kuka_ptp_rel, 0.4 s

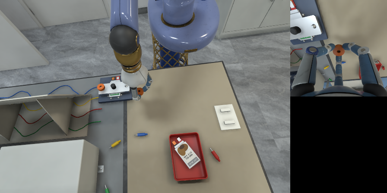R joints 48 30 24 110 -17 44 -63, 443 -207 87, 0 0 -100, 65 76 0, 25, tips 0 -20 146, 18 10 146, -18 11 146. Torso joints 532. Base. Camera 773 -142 620, -49 -7 -87, 6 99 -12

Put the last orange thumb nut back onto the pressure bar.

PTP_REL {A1 15.02, A2 0.24, A3 10.79, A4 2.75, A5 -6.78, A6 0.92, A7 -45.26}
GRIP(10.2)
